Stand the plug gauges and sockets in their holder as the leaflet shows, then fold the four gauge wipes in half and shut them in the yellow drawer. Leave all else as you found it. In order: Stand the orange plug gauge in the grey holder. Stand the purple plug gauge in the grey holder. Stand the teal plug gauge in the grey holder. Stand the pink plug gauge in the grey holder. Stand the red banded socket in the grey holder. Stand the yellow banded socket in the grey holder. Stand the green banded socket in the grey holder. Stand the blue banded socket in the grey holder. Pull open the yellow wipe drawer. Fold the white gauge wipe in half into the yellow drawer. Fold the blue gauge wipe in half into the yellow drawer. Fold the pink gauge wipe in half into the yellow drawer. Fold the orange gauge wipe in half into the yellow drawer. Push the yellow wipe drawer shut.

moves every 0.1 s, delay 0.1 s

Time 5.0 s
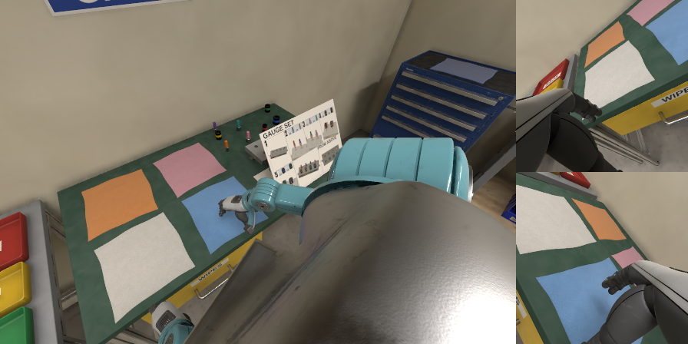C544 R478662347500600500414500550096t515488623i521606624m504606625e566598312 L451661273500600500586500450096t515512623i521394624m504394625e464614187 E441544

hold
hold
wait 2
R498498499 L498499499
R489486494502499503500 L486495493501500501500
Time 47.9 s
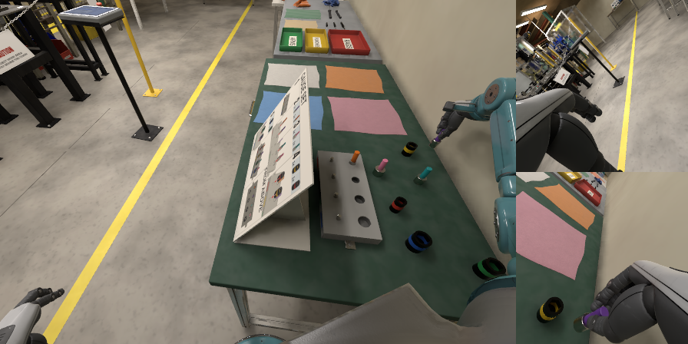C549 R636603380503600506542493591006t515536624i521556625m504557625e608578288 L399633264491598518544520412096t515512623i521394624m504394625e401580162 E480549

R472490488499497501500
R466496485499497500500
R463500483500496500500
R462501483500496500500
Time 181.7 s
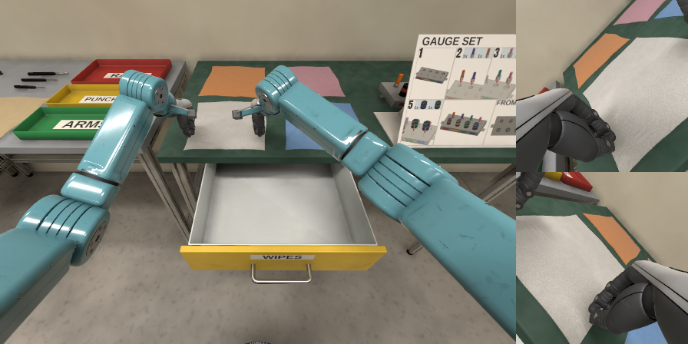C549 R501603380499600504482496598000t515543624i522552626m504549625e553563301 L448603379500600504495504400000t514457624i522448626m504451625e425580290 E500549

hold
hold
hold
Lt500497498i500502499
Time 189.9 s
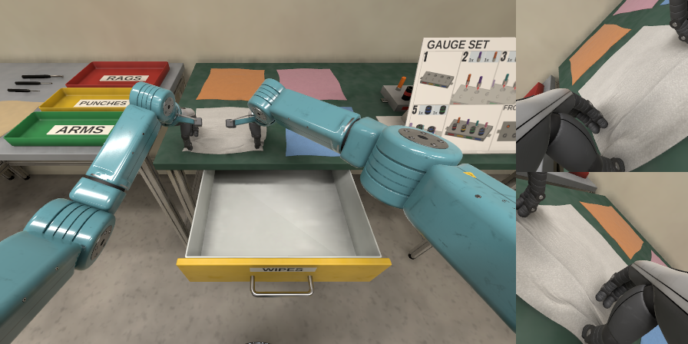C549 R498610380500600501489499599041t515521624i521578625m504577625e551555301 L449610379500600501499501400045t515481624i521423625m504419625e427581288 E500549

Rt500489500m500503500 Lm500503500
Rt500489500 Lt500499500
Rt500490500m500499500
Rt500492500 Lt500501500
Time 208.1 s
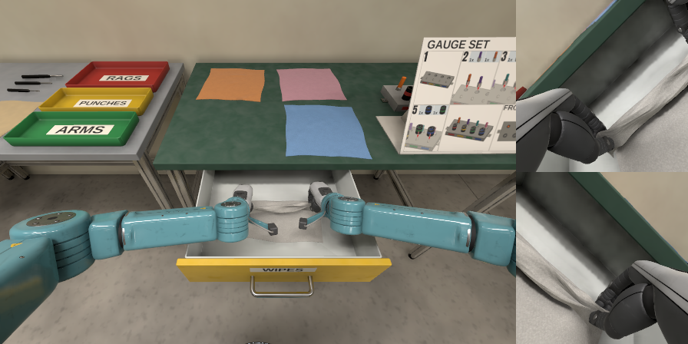C549 R542645342499599514498486599001t515542623i518558625m505558625e603574278 L491643335501599514499514401000t516456623i517443626m504451623e421584284 E500549

R500504499493500500500 L500510495493500500500
R500504499494500500500 L500510498494500500500
R500505499494500500500 L500509499494500500500
R501505500494500499500e496495506 L500509499494500500500
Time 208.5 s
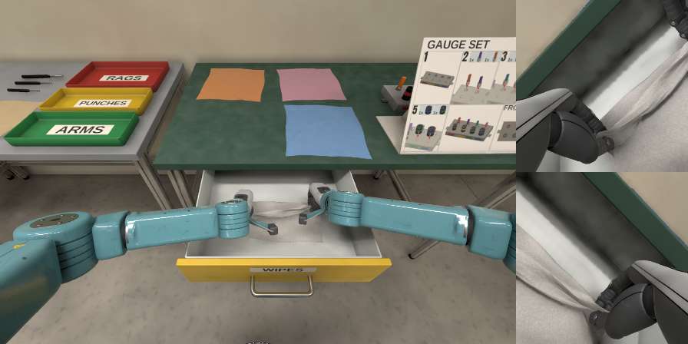C549 R542647341499600504498496600001t515542623i518558625m505558624e602573280 L491647334501600504499504400000t516456623i517443626m504451623e422584284 E500549

R500504501e497496505 L500507500
R500504501499500500500 L499506500
R501505499 L499506499
R501504500 L499506499500500501500
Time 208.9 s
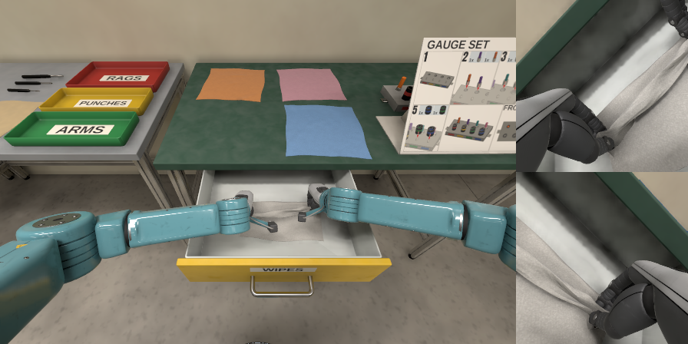C549 R542649341500600502497498600001t515542623i518558625m505558625e601573281 L491648334501600502499502400000t516455623i517443626m504451623e423584284 E500549

L500506499
hold
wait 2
R500503498t503520491i501484493m500493497 L499504498t502480490i503519492m501503498
R501502497t501509496i502491496m500497498 L499503497t501490496i503513495m500499500
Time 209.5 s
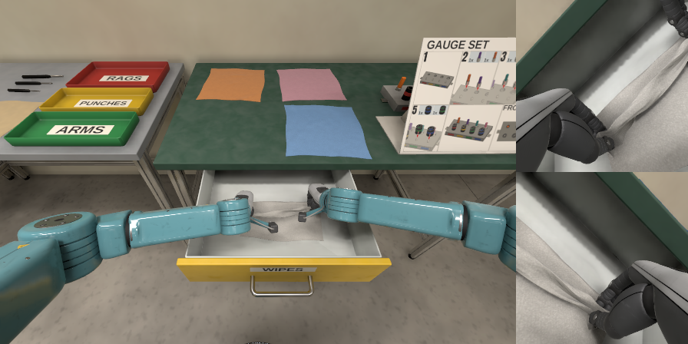C549 R542649341500600502497498600001t515542623i518558625m505558625e601573281 L492648334500600502499502400000t516456623i517443626m504451623e423585284 E500549

R501502496t500493501i502502500m500504501 L499503497t499507501i502500499m500490502
R500502496t500491502i502502501m500503501 L500502497t497508502i501500500m500493502
R500502496t499485502i501509501m500508501 Lt497515502i501494500m500487502
R500501496t500492501i501506500m499504500 L500501498t497510501i502497500m500496500
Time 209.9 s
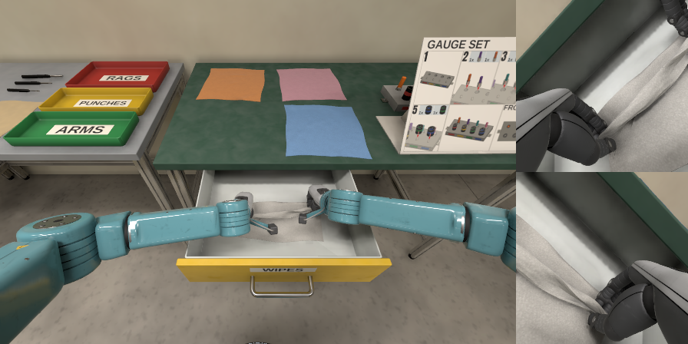C549 R542649340500600501497499600009t515535624i521559625m504560625e602573280 L491649333500600501499501400004t516461624i520442625m504443625e423585284 E500549

R500501496t500491500i501511500m499510500 L500501498t499511500i501492500m500494500
R500501497t500499500i501507500m499505500 L500501497t499505500i501496500m500499500
R500501497t500494500i500511500m500510500 Lt500508500i500493500m500496500e499497502
R500501497t500497500i500507500m500506500 L500500498i500494500
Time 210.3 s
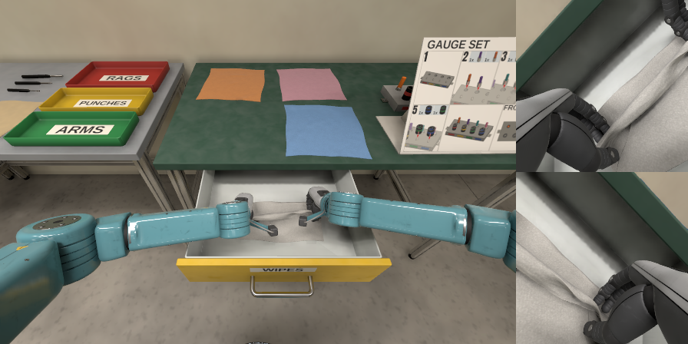C549 R542649338500600501497499600027t515527624i522569625m504568625e603573280 L491649332500600502499502400020t514471624i522436625m504437625e423585284 E500549

R500501497t500492500i500507500m500510500 L500500498t500507500i500494500m500496500
R500501497t500493500i499500500 L500500498t500506500i500494500m500496500
R500500497t500489500i500501500m501509500 L500501498i500499500
R500500497t500490500m501506501 Lt501503500i499502500m500499500
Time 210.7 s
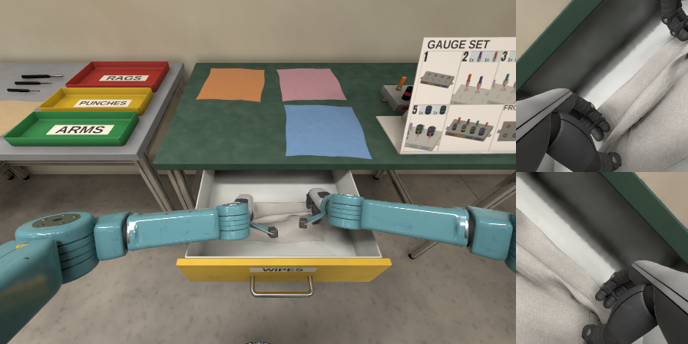C549 R542649337500600501498499600041t515521624i521575625m504578624e603573279 L491649331500600502499502400033t514478624i522429625m504432625e422584284 E500549

L500500499t501497500i499501500m500502500
Rt500501500m500504500 Lt501490499i499504499m500504499
R500501500t500509500i499497500m500499500 Lt501484497i500507498m500505498
Rt501516498i499493499m500495499 Lt501485497i500508499m500505499
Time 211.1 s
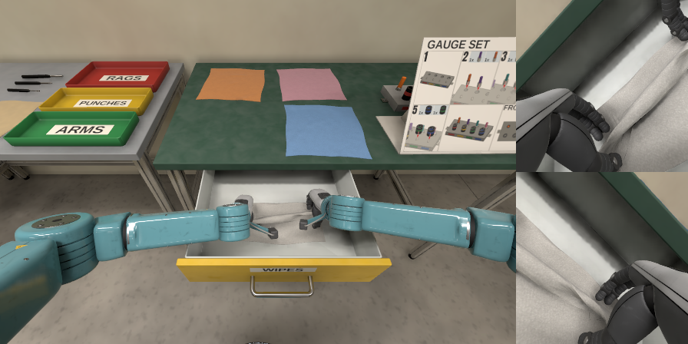C549 R542649336500600501497499600050t515515624i522576625m504583625e603573279 L491649330500600501499501400025t515473624i521432625m504434625e422585284 E500549

Rt500501500i500501500m500496500 Lt501492498i500504499
Rm500496501 Lt500500501i500500501
Ri500504501m500497501 Lt499504502
Lt499512503i500494502m500493501
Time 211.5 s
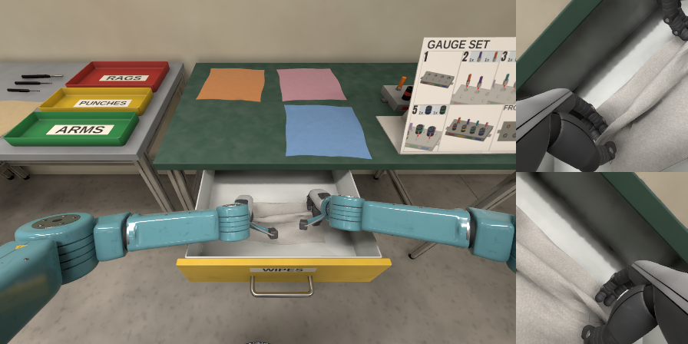C549 R542649337500600502497498600043t515519624i521576625m505578625e603573279 L491649331500600502499502400011t516464622i521437624m504438624e422585284 E500549

Rm499498500
hold
Lt500504500
Lt500503500
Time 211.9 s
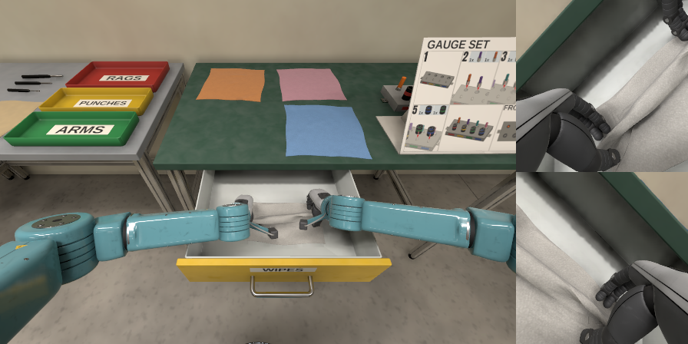C549 R542649336500600502497498600044t515518624i521576626m504576625e603573279 L491649331500600502499502400027t515473624i521432626m504432625e422585284 E500549

R500499500 L500501500t500503500
R500494500
R498490501t500503500i500497500m501497500
R494491503t501506500i500496500m501498500 Li501499500
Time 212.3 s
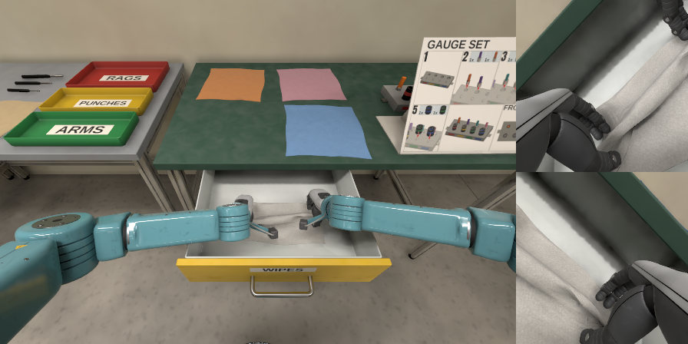C549 R542648336500600501497499600043t515518624i521576626m504576625e604573279 L491649331500600502499502400028t515475624i521432626m504431625e422585284 E500549

R489494505t500500501i500499500m501500500
R487496506t500500501i500499500m500500501
R486499506t500499500m500499500 Lt500501501
R486503507e486501509
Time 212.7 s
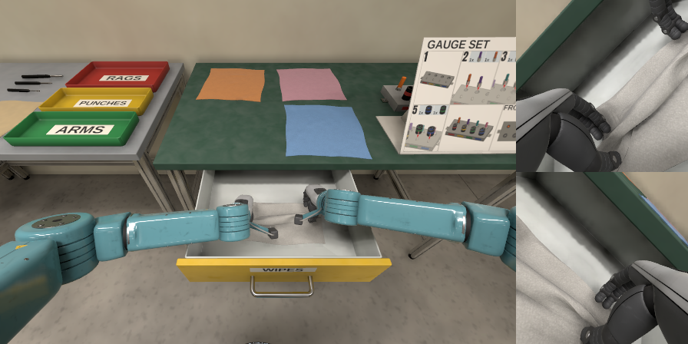C549 R538645338500600501497499600040t515519625i521574626m504574626e600573282 L491649331500600502499502400029t515475624i522432625m504431625e422585284 E500549

R487506506
R493506505
R498506502
R500506501
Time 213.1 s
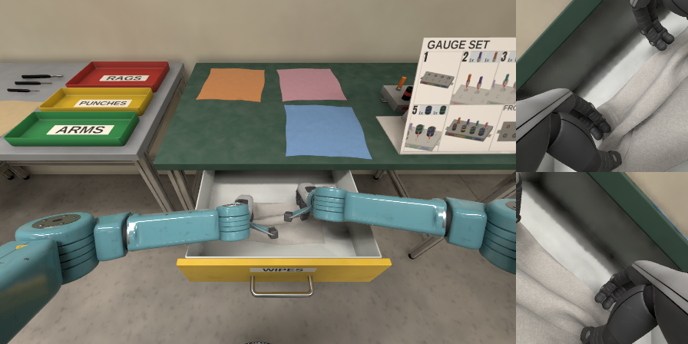C549 R534647341500600501498499600038t515520624i521573626m504573625e596574284 L491649331500600501499501400029t515475625i522432625m504431625e422585284 E500549

R500505501
hold
R500501500
Lt500501500
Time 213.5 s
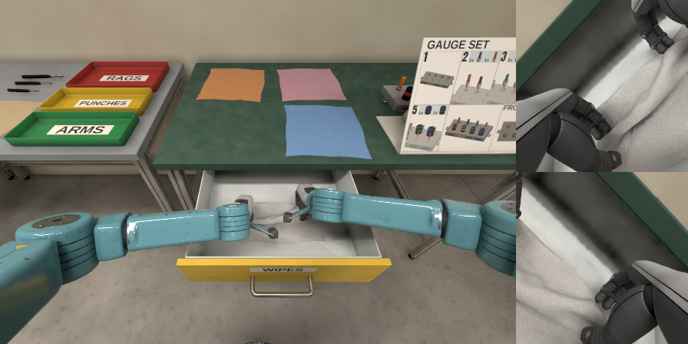C549 R534649341500600501497499600038t515520624i521573626m504573625e595575284 L491649331500600501499501400029t515475625i522432625m504431625e422585284 E500549

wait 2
R500499500
R500497500t500501500i500498500m500499500
R501496502t500502500m499500500
R501498504t501513497i500492498m500496499 Lt500501500
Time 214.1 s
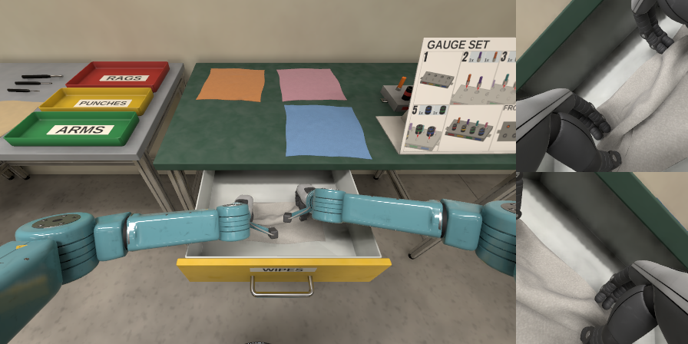C549 R534648341500600501497499600037t515520624i521572626m504572625e596574284 L491649331500600501499501400029t515475625i522432625m504431625e422585284 E500549

R500501503t502523494i500485496m500493498
R499503501t500501500i500499500m500498500 L500502500
R500505500t499498501i500501501m500500501 Li499500500
R500505500t499490503i500506502m500501501 L500503500
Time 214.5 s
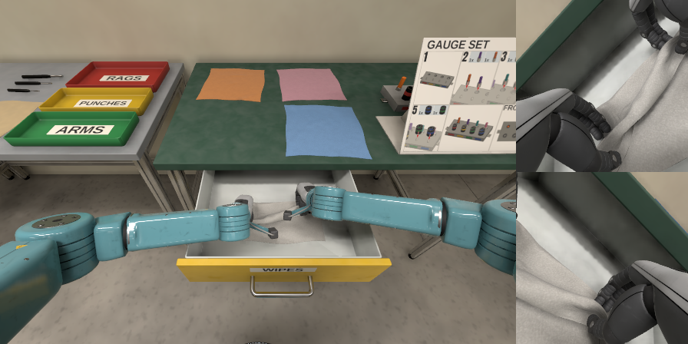C549 R534649342500600501497499600019t516533622i521564624m504568624e595575284 L491649331500600501499501400029t515475624i522432625m504431625e422585284 E500549

Ri500503501m500500501 Lt500501500
R500502500t499495501
Rt499495501i500503501
Rt500495501i501503501
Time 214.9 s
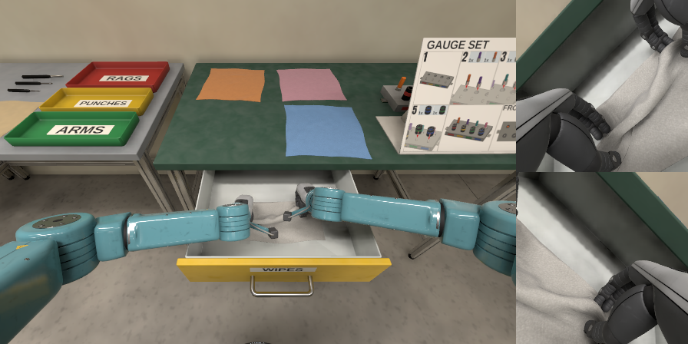C549 R534649342500600502497498600025t515528624i521567625m504568625e595575284 L491649331500600501499501400029t515475624i521432625m504431625e422585284 E500549

Rt500494501
Ri501503500
Rt500494501
Ri500502500 Li501500500
hold
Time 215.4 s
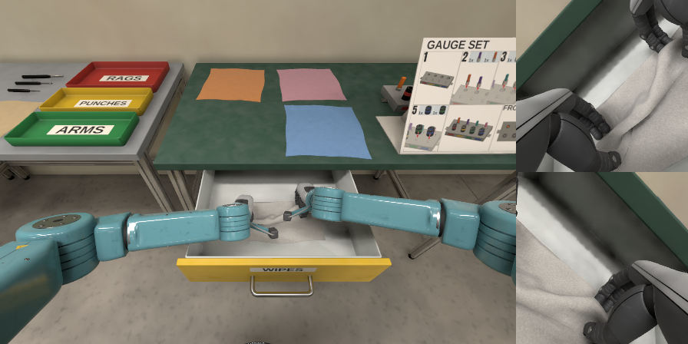C549 R534649342500600502497498600027t515526624i522569625m504568625e595575284 L492649331500600501499501400029t515475624i521432625m504431625e423585284 E500549

Rt500495501
hold
Rt500495501 Lt501500500
hold
Rt500495501i499501501
Li499500500
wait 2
Lt501500501
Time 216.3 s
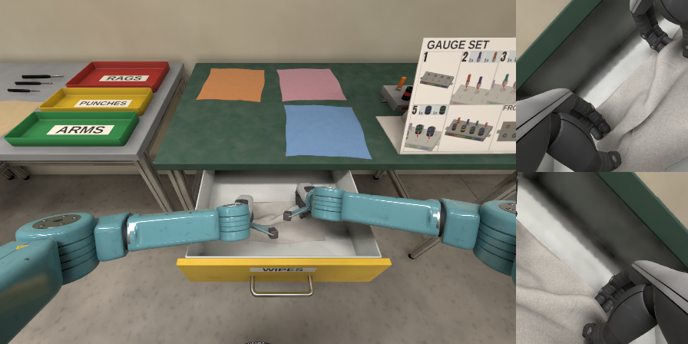C549 R534649342500600501497499600029t515525625i521568626m504568625e595575284 L491649331500600501499501400029t515475624i521432625m504431625e423585284 E500549

Rt500493501i500504500m500502500 Lt501501501i500499500
R500503498t500491501i500506500m500504500 L499503499
R500503496t500493501m500502500 L499503498t501503500i500498500m500498500
R500503494t500489500i501509499m500506500 Li500498500
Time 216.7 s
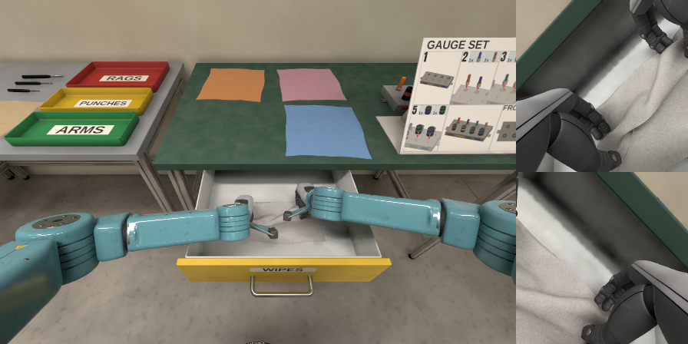C549 R534649342500600501497499600037t515521625i521573626m504571625e595575284 L491649330500600501499501400029t515474624i521431625m504431625e422585284 E500549

R501503494t500494500i501501500m500502500 L500503498t501505500i501497500m500498500
R501503494t500489499i500504500m500506500 L500502497t500506500i501496500m500498500
R501503495t500493499i500501500m500503500 Lt500508501i501495500m500498500
R501503495t501488499i500506500m500509500 L500502498t500508501i500496500m500498500
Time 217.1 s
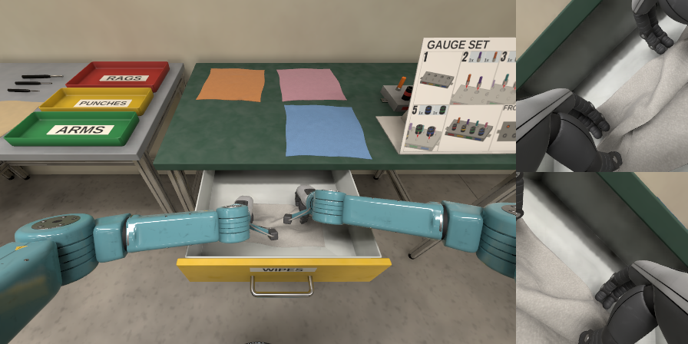C549 R534649339500600501498499600050t515512624i521577626m504576625e596575283 L491649330500600501499501400035t515477624i522427625m504428625e422585283 E500549

R500502495t501490499i500506500m500508500 L500502498i500497500
Rm500505500 Lt500505500i499499500
Li500501500
Rt500499500 Li500502500
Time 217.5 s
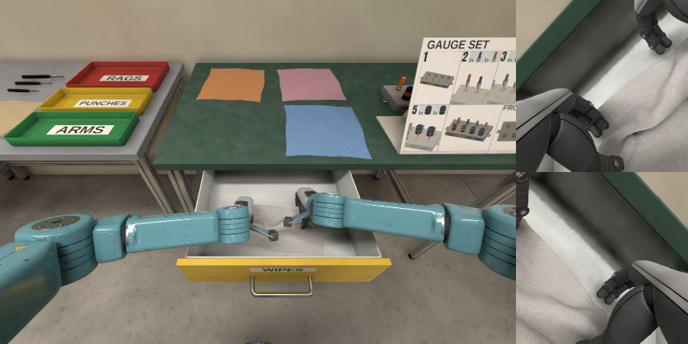C549 R534649338500600501497499600065t515503623i521583626m504583625e596576282 L491649329500600501499501400041t515482624i521426625m504427625e422585283 E500549

Rt500501501 Lt500501500i500500501
Rt500503501 Lt500494500i500502500m500502500
Rt500504501 Lt501490499i500504499m500503499
Rt500505501 Lt501490499i500505499
Rt500505500 Lt500494500m500502500
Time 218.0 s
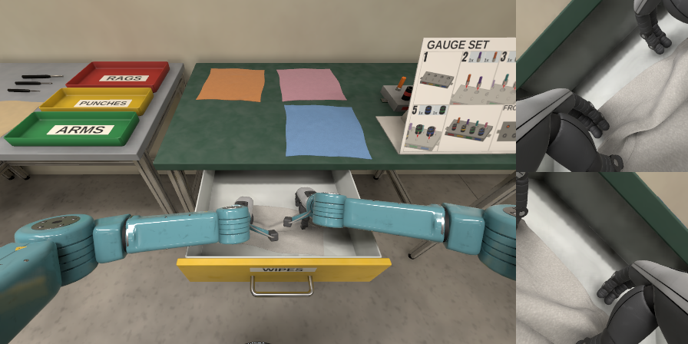C549 R534649338500600501497499600063t515505624i521583626m504583625e596576283 L491649329500600501499501400033t515476624i521429625m504429625e422585283 E500549

Rt500506500 L500502500t500498500i500501500
Lm500502500
Rt500505500 Lt500501500m500502500
Lt500502500m500501500
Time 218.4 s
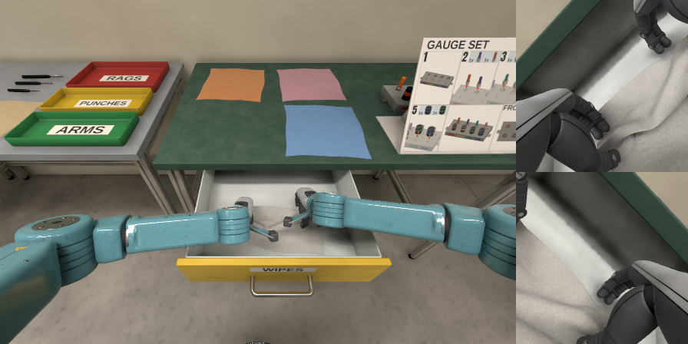C549 R534649338500600501497499600059t515510624i521583626m504583625e596576283 L491649329500600501499501400027t516473624i521430625m504432625e422585283 E500549

R501501500
R501500500
R501499498 Lt500502501i500499501
R500499496
R500500495
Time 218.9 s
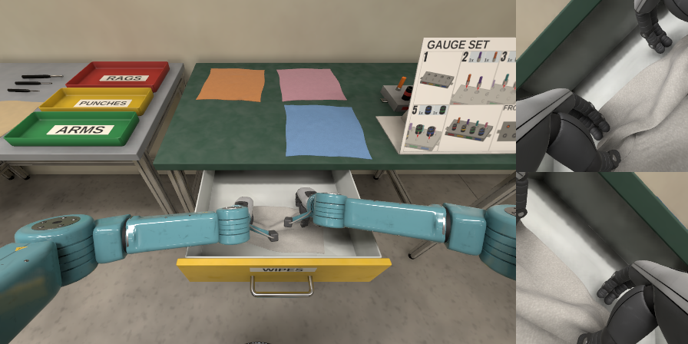C549 R534649337500600501497499600056t515512624i521583626m504583625e597576282 L491649329500600501499501400028t515474624i521430625m504432625e422585283 E500549

R500501494t500499500
R500500494t500498500 Li500501500
R500500495 Lm500501501
R500500495
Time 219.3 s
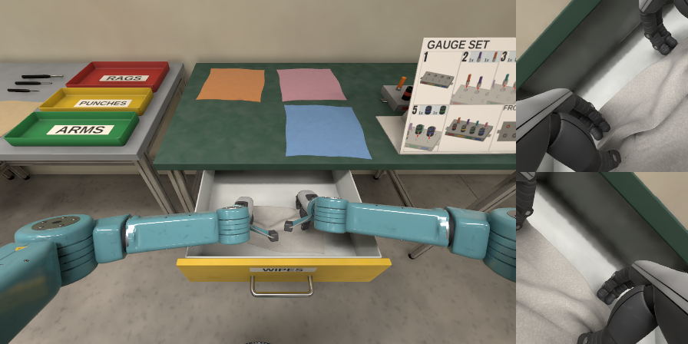C549 R534649335500600501498499600057t515511624i521583626m504583625e598576281 L491649329500600502499502400028t515474624i521430625m504432625e422585283 E500549

R500500495 Lt500501500m500501500
R500500496
hold
hold
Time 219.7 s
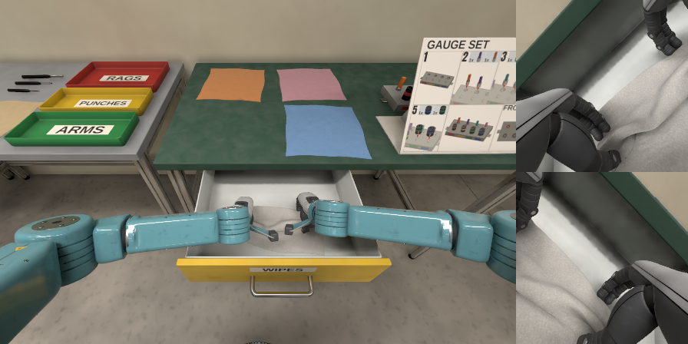C549 R534649333500600501498499600058t515511624i521583626m504583625e599576280 L491649329500600502499502400027t515474624i521430625m504433625e422585283 E500549

hold
R500493500e501494504 L500494500m500499500
R500486500 L500487500t500505500i500497500m500496500
R500482501 L500481500t500508500i500494500m500492500
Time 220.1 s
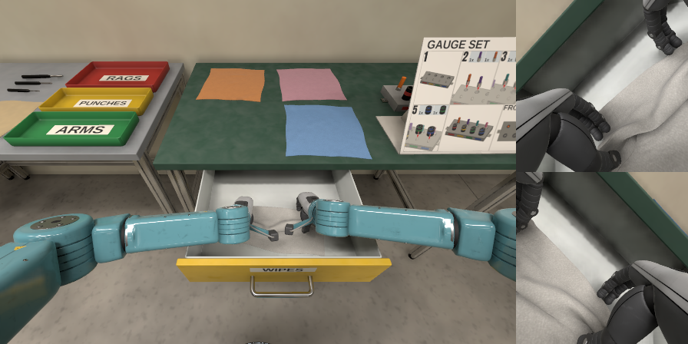C549 R534646333500600501497499600058t515511624i521583626m504583625e599574281 L491646329500600501499501400030t515475624i521430625m504432625e421584283 E500549

R500483501t500503500i500498500m500497500 L501481501500501500500t500498500i500504500m500503500
R501488502499496500500t500508500i500492500m500491500 L504486507499504500500t500491500i500509500m500506500
R501493503498493500500t500512500i500488500m500488500 L507493513498507500500t500493500i500507500m500505500
R501496505498491500500t500511500i500488500m500488500 L509496517498508500500t500492499i500504499m500502500
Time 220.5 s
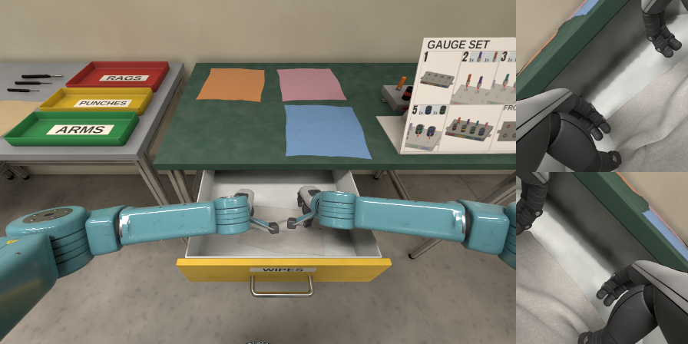C549 R534641334500600500492500600043t515517624i521576626m504575625e601571282 L493641331500600500494500400023t515472624i521435626m504434625e421581286 E500549

R501497505498491499500t500510500i500487500m500488500 L510496518498509500500t500501500i500503500m500502500
R501497504498491499500t500510500i500489500m500489500 L510496517498509500500t500498500i500504500m500505500
R500497504498492500500t500509500i500493500m500494500 L509496515499508500500t500499501
R500498503t500504500i500496500m500497500 L506498509499505500500t500497501e505492506
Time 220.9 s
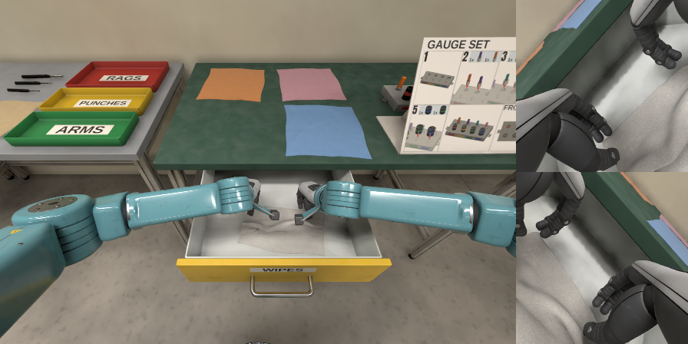C549 R534639335501600497480503598018t515530625i521562626m504562626e603568283 L497639338500600497482497402017t515470624i521439625m504438625e425578289 E500549

Rt500499500 Lt500497499i500504499
Rt500503499i500496499m500498499 Lt501487496i499509497m500505498
R500500500500499500500t500502500i500500499m500499500 Lt500499500i500499500m500501500
Ri500501500
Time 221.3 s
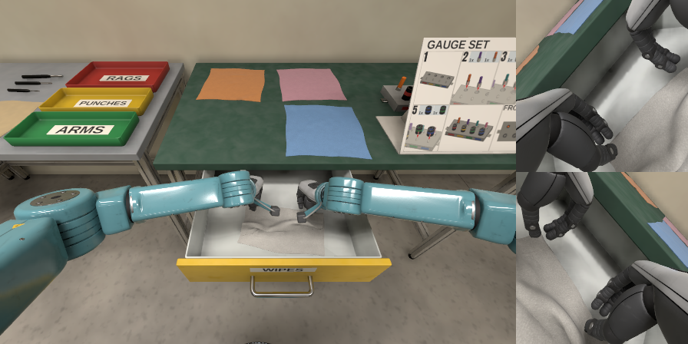C549 R534639336501600497478503598013t515532624i521559625m504560625e603568283 L497639339500600497480497402004t516462622i521445624m504441624e425577290 E500549

R500500500500500500500 Lm500498501
R501501498500502500500t500494500i500507500m500506500 L498501496501499500500t499509501i500492501m500493501
R502503494501504500500t500489500i500511500m500512500 L496502489501497500500t500513500i500488500m500488500
R503505491502505500500i500510500 L495503484501495500500t500511500i500490500
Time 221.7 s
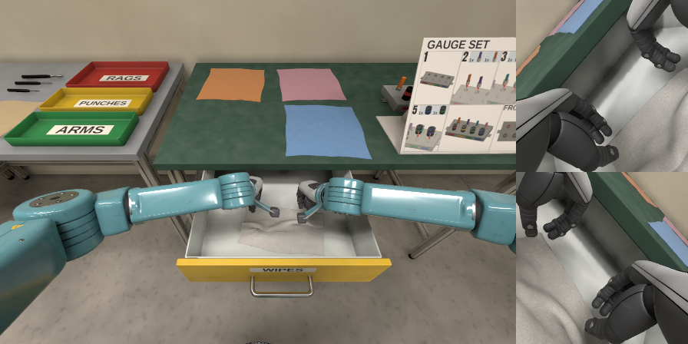C549 R535640335501600498481503598024t515528625i521566625m504566626e603568282 L497639337500600498482498402024t515472625i521434625m504434625e424578289 E500549

R503506489502505500500 L494503482502494500500
R503506490502505500500 L494504482502494500500
R503505490502506501500 L494504481502495500500
R503506492501505500500e501504497 L496505486502496500500
